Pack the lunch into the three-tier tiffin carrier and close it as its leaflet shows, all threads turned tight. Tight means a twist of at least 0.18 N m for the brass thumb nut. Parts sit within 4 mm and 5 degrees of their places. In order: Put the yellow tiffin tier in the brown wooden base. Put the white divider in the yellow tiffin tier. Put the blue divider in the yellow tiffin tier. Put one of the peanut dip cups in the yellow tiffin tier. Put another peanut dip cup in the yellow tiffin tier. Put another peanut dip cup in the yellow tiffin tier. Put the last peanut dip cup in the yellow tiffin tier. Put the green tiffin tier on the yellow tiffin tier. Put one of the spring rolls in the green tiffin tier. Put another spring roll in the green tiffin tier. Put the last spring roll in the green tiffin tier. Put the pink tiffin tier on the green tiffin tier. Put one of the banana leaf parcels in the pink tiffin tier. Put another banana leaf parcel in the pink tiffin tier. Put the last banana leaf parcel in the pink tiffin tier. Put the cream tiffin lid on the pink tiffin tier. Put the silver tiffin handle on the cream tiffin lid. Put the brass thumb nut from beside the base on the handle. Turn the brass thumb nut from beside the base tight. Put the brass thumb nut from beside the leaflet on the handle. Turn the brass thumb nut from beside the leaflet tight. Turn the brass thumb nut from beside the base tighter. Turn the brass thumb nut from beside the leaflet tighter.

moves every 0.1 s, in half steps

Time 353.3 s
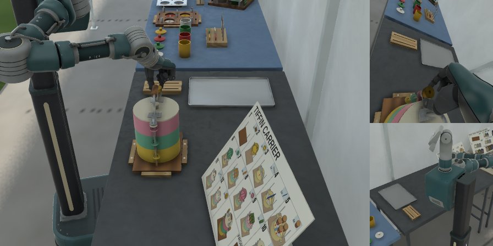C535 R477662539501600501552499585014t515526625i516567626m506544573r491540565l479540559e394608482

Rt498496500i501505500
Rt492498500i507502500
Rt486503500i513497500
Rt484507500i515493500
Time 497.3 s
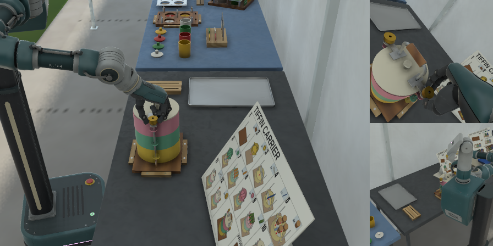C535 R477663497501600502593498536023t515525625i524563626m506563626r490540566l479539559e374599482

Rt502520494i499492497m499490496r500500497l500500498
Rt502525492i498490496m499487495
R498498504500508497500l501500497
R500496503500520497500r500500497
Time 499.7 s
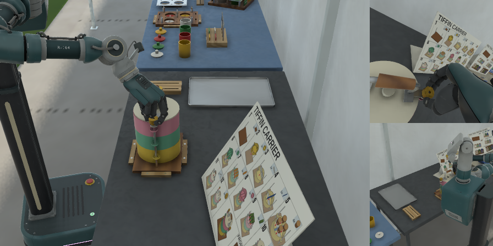C535 R476663497502600500589498454018t514529624i523562625m507561625r490543556l478542551e376598482

R500494503500512500500
R500494503499510498500
R500494503499514498500
R500494503500524500500
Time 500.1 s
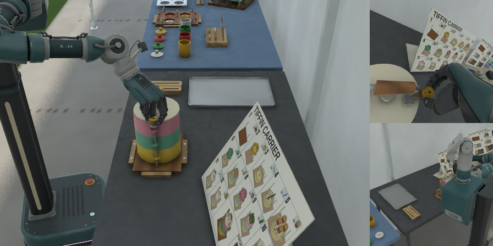C535 R476663497502600499583498445018t514529624i523562625m507561625r490543556l478542551e377598482

R500494503500526500500
R500494503499520498500
R500494503499514498500
R500494503500510500500
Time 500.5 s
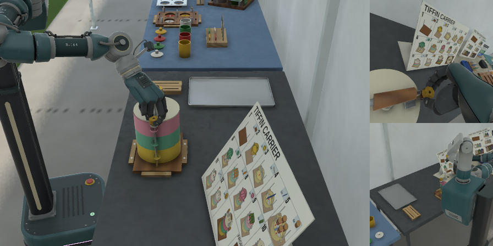C535 R477663497502600499576498434018t514529624i523562625m507561625r490543556l478542551e381598482

R500494503500510500500
R498494504499512498500
R498494504499510498500
hold
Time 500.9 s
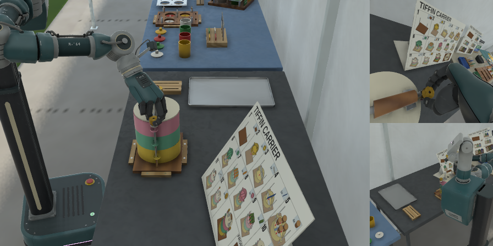C535 R477663497502600499571497430018t514529624i523562625m507561625r490543556l478542551e382598482

Rt511532487m499483492
hold
hold
R500494503
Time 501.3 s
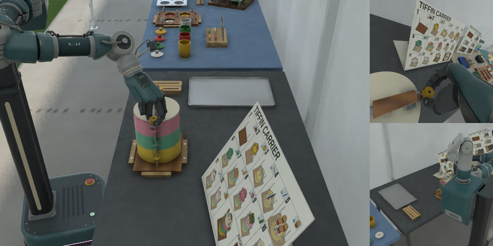C535 R476663497502600499571497430018t515528624i523562625m508561625r490543556l478542551e382598482

hold
R497498503
hold
R497498503500500500500
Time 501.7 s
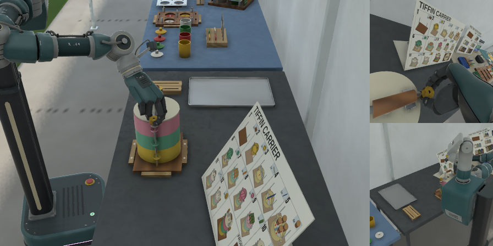C535 R476663497502600499571497430018t516529624i523563625m508561625r490543556l478542551e382598482

hold
hold
hold
hold
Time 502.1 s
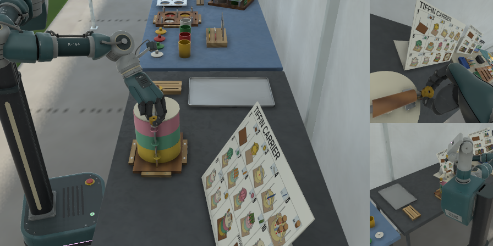C535 R476663497502600499572497430018t516529624i523563625m508561625r490543556l478542551e382598482

hold
Rt507532487m497483491
Rt504517495i499493498m498491496
Rt499500500i500499500m501500500
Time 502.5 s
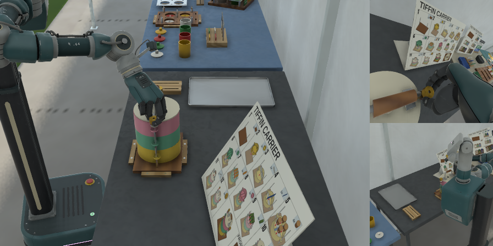C535 R476663497502600499572498430019t516529624i523563625m506561625r490543556l478542551e382598482

R498498501t500499500i500501500m502501500
Rt501498500i500501500m501502500
Rt501499500i500502500m500502500
Rt501498500i500503500m500503500
Rt500493500i500509500m500511500r500499502l500499503
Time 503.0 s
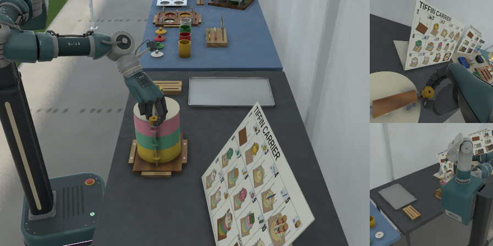C535 R476663497502600499571497430026t516525624i523567625m508565626r490543556l478542551e382598482

Rt499492500i500509500r500498506
Rt499494500i500506500m499508500l501498506
Rt499498500r500499503l500499504
Rr500500502l500500503
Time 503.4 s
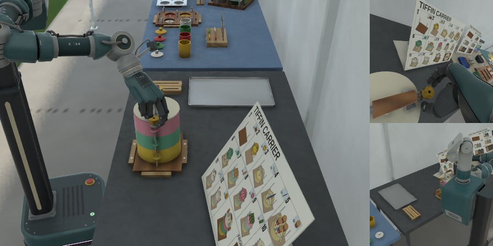C535 R476663497502600499571497430041t515518624i523574625m507574626r490541562l478540556e382598482

Rr500500502l500500502
R498498501500484500500t500501500
R500496503501452502500r500500502
R497496503500430503500r500500502l500500501
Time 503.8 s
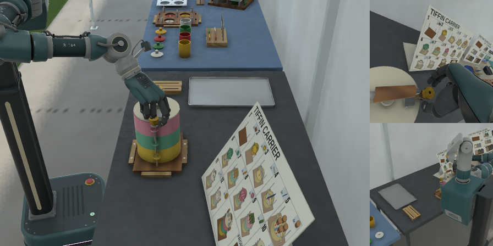C535 R477663497502600499585498448040t515519624i523574625m507575626r490541564l478540558e379598482

R496498501498422501500r500500502
R497500503498424501500
R497500503501428502500l501499501
R498498501501432502500
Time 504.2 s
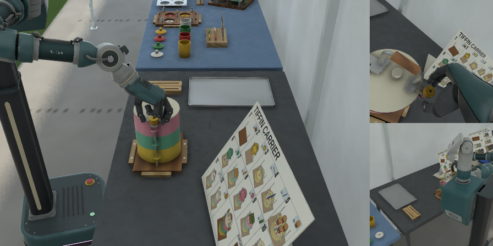C535 R476663497501600499600499500040t515519624i523574625m507575626r490541566l479539559e373595482

R498496501500434500500
R498498504500436500500
R500498506500454500500
hold
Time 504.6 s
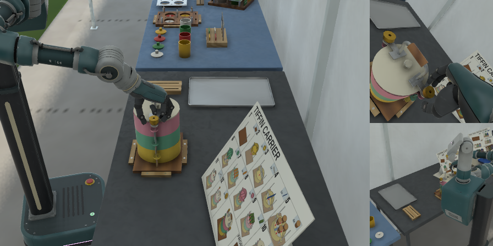C535 R477663497502600499593498537040t515519624i523574625m507575626r490540566l479539560e374595482

hold
hold
hold
hold
R497500500
